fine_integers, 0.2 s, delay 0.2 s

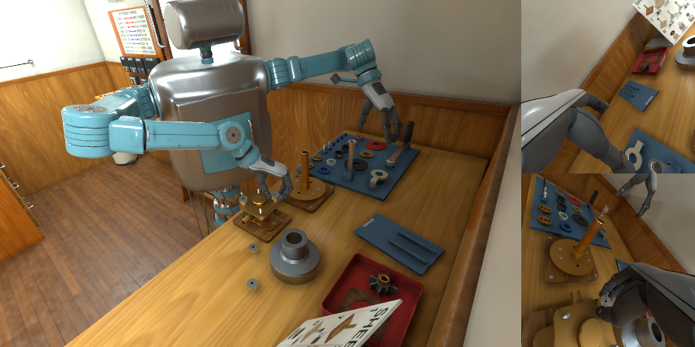R 413 33 937, 0 -1 -100, 45 89 -1, 16, tips 15 31 124, 24 61 125, 6 62 125. L 444 357 1052, 0 0 -100, -100 0 0, 96, tips 15 12 123, 24 -106 124, 6 -106 125. Base. Camera 959 -231 1397, -78 33 -54, 44 89 -9
41342,3339,93652,7323,30541,-192,1583,1501,3073,12398,2448,6086,12507,633,6225,12474,44422,35685,105160,22139,-22240,16,9600,1465,1207,12303,2410,-10593,12424,636,-10627,12512,0,0,0

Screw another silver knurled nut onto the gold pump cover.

41440,3291,93626,19280,24771,-134,49,1796,5731,11294,2137,4661,11966,526,4985,11922,44421,35667,105196,22140,-22240,14,9600,1470,1209,12318,2417,-10539,12432,632,-10648,12509,12,7,2
